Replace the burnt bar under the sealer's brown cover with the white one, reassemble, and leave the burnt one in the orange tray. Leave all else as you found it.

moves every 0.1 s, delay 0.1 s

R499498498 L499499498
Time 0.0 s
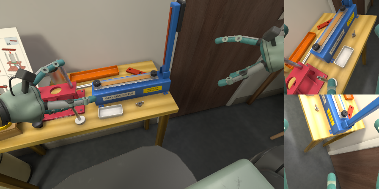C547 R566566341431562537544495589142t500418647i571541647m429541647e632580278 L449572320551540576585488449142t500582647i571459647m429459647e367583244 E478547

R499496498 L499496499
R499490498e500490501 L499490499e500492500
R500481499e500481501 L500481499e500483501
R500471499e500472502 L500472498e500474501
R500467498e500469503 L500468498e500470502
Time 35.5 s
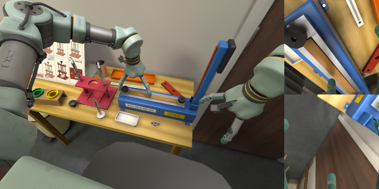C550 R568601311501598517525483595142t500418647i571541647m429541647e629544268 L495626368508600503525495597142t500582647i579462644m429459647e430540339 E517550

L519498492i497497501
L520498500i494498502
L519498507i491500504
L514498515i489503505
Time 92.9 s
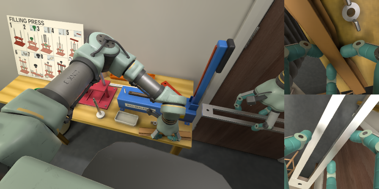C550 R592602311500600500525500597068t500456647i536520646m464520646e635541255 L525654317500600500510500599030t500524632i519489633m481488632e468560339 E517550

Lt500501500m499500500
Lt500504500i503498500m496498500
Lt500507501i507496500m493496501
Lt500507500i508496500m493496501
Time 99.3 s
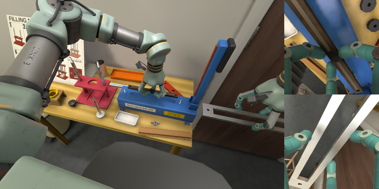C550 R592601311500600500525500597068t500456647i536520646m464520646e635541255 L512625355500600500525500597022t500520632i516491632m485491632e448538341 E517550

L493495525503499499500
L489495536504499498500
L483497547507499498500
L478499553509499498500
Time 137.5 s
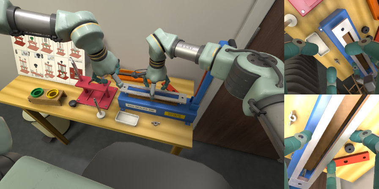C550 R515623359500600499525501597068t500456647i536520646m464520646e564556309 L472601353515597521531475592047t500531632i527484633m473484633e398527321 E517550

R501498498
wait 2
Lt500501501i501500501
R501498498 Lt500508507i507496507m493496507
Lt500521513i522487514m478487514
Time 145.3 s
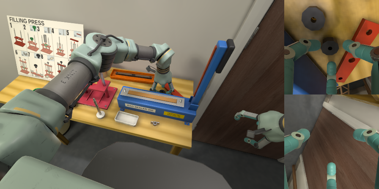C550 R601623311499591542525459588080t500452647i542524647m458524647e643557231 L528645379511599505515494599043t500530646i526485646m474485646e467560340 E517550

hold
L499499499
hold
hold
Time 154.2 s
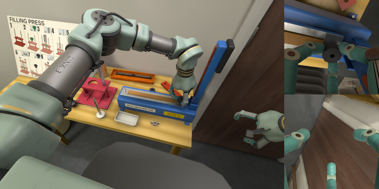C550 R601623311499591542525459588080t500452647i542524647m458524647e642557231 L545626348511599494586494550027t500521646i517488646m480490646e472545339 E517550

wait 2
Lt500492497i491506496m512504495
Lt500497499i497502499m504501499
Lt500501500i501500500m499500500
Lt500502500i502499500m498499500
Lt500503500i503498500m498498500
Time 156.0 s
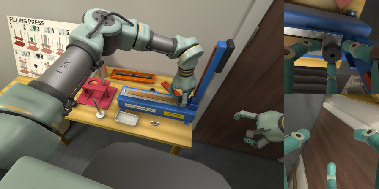C550 R601623311500591542525459588080t500452647i542524647m458524647e642557231 L545625348510599494588494547042t500529646i525485646m475486646e472544339 E517550

L494476503500493501500
L489477508500489501500
L484479514500486502500
L477485523500483502500
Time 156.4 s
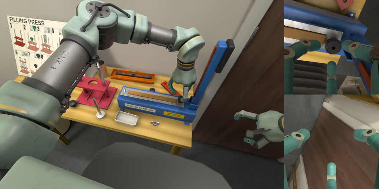C550 R601623311499591542525459588080t500452647i542524647m458524647e642557231 L542617351510599495583495556042t500529646i525485646m475486646e470539339 E517550

L472492529500480502500
L469502534500478502500
L469510533500478503500
L470516531500477503500
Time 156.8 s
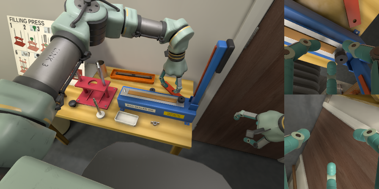C550 R601622311500591542525459588080t500452647i542524647m458524647e643557231 L533617362508600497567497574042t500529646i525485646m475486646e464539340 E517550

L472519529500477503500
L473522528500477503500
L474524528501477503500
L475525526501477503500
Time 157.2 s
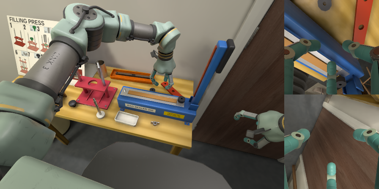C550 R601623311500591542525459588080t500452647i542524647m458524647e643557231 L524625372505600498544500590042t500529646i525485646m475486646e461544341 E517550

L477525524501477503500
L479527522500479502500
L482529519501481502500
L487531513501483502500
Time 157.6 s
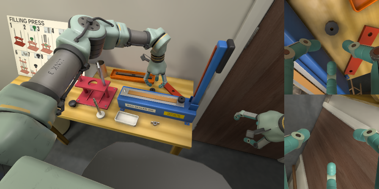C550 R601623311500591542525459588080t500452647i542524647m458524647e643557231 L516634381502600499519501598042t500529646i525485646m475486646e461552341 E517550

L492529506501486502500
L496525501500490501500
L498520499500494501500
L499511499
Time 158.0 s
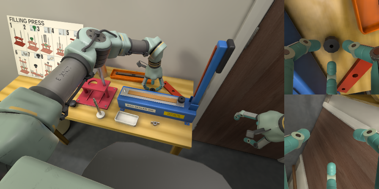C550 R601623311500591542525459588080t500452647i542524647m458524647e643557230 L515644383500600499505501600042t500529646i525485646m475486646e464558341 E517550

hold
L498500499
hold
hold
L499502498
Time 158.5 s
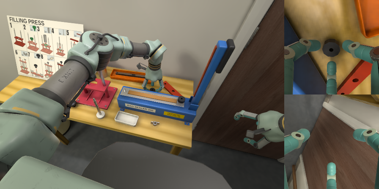C550 R601623311500591542525459588080t500452647i542524647m458524647e643557231 L515646383500600500505500600042t500529646i525485646m475486646e464560340 E517550

L499506498
L499509498
L499509498
L499506497
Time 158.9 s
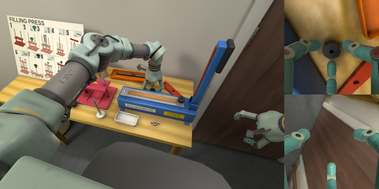C550 R601623311500591542525459588080t500452647i542524647m458524647e643557231 L515648383500600500505500600042t500529646i525485646m475486646e465562340 E517550

hold
hold
hold
L498499499t500497500i497502500m503502500
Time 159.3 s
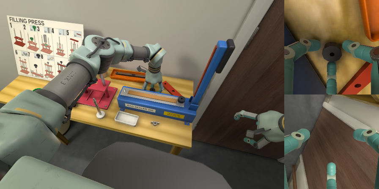C550 R601623311500591542525459588080t500452647i542524647m458524647e643557231 L515650382500600500505500600042t500529646i525485646m475486646e465562340 E517550

Lt500496500m504502500
Lt500496500i497502500m504502500
L499498499501499499500t500496500i496502500m504502500
Lt500496500m504502500
Lt500496500i496502500m504502500
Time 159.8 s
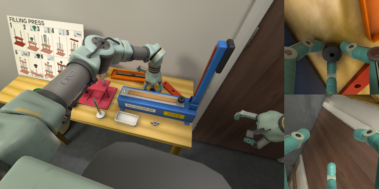C550 R601623311500591542525459588080t500452647i542524647m458524647e643557231 L515650382500600500504500600033t500524646i522487646m479488647e465562340 E517550

L498495499500500500500t500501500i499501500m501500500
L498491499t500497499i495503498m505503498
L498485499t500492497i490506496m510506495
L498481498t500489496i486507494m514508493
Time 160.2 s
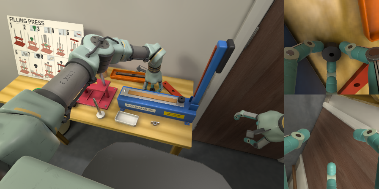C550 R601623311500591542525459588080t500452647i542524647m458524647e643557231 L515648382500600500504500600029t500523646i520489646m481489647e464561340 E517550

L498481498i487507494
L498485498t500490496
L499490499
hold
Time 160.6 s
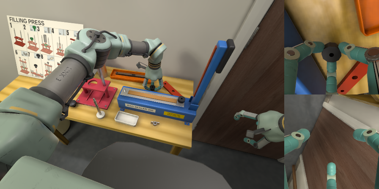C550 R601623311500591542525459588080t500452647i542524647m458524647e643557231 L515643382500600500504500600027t500521646i519489646m481489646e463557341 E517550

hold
hold
hold
L498492498500502500500
L498485498500504500500
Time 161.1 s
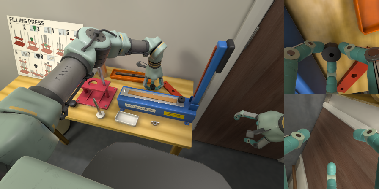C550 R601623311500591542525459588080t500452647i542524647m458524647e643557231 L515642382500600500504500600027t500521646i519489646m481489646e463557341 E517550

L494476497500507500500
L490471495500509500500
L483468491500513500500
L477466489500517500500
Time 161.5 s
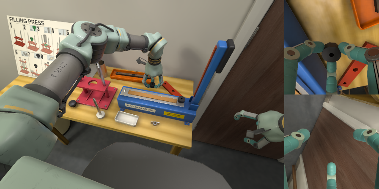C550 R601623311499591542525459588080t500452647i542524647m458524647e643557231 L513634381500600500512500599027t500521646i519489646m481489646e458550341 E517550

L470464485500520500500
L465462483500522500500
L461463481499523500500e458467494
L459467480499523500500
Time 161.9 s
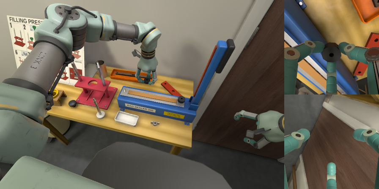C550 R601622311499591542525459588080t500452647i542524647m458524647e643557230 L503622377500600501536499593027t500521646i519489646m481489646e444538341 E517550

L455475478499522500500
L453483476499521500500
L456493478500519500500
L462502481500516500500
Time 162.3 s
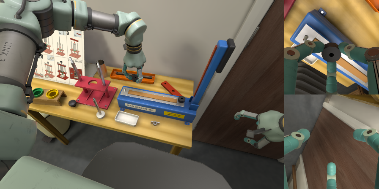C550 R601622311499591542525459588080t500452647i542524647m458524647e643557231 L488614370500600500559500581027t500521646i519489646m481489646e427531337 E517550

L473511486500514500500
R499499500 L481518491499512500500
L490518495499509501500
L495515497
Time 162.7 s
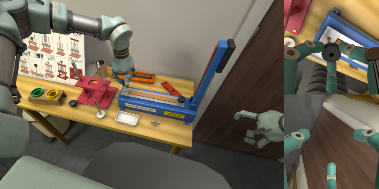C550 R601622311500591542525459588080t500452647i542524647m458524647e643557231 L480617366501600500571499571027t500521646i519489646m481489646e421532336 E517550

L499508499500502500500
hold
hold
hold
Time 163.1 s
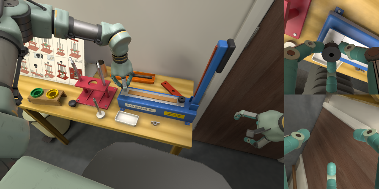C550 R601622311500591542525459588080t500452647i542524647m458524647e643557231 L479622365500600500574500568027t500521646i519489646m481489646e420534336 E517550

hold
hold
hold
L500499499
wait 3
L499500499
hold
L499501499501500500500
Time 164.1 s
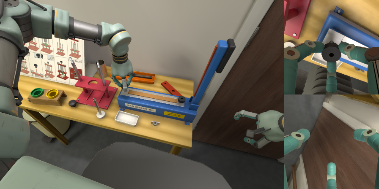C550 R601622311500591542525459588080t500452647i542524647m458524647e643557231 L479622365500600500574500568027t500521646i519489646m481489646e421535336 E517550

hold
L499501499
L499502499
L499503499
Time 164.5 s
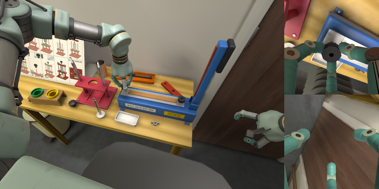C550 R601622311500591542525459588080t500452647i542524647m458524647e643557231 L479622365500600500574500568027t500521646i519489646m481489646e421535336 E517550

L500502499
L500501499
hold
L499499499
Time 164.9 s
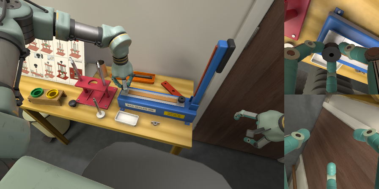C550 R601622311500591542525459588080t500452647i542524647m458524647e643557231 L479624365500600500574500568027t500521646i519489646m481489646e421536336 E517550

hold
Li487506493m512507494
L499499499500499500500
L499501499500493500500
L499502499500487500500
